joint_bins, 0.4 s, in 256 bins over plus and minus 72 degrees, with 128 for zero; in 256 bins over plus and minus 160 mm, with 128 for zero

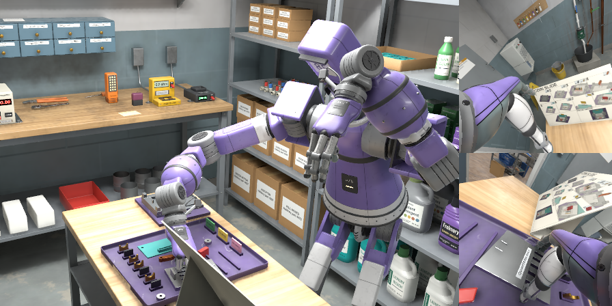R joints 74 57 -58 85 93 -53 -44, 535 -257 19, 1 0 -100, 54 84 0, 90, tips 15 -6 124, 24 98 125, 6 99 125, -10 41 59. L joints 125 25 -47 85 58 -114 43, 569 123 454, 0 0 -100, -100 0 0, 96, tips 15 12 123, 21 -106 124, 4 -106 125, -13 -107 122. Torso joints 416. Base. Camera 1483 504 834, -78 -52 -35, -57 82 4

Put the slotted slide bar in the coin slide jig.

130 141 131 147 122 129 153 200 128 128 128 128 128 128 128 128 128 128 129 126 128 128 128 128 128 128 128 255 128 128 128 128 128 128 128 128 128 128 128 128 128 128 128 128
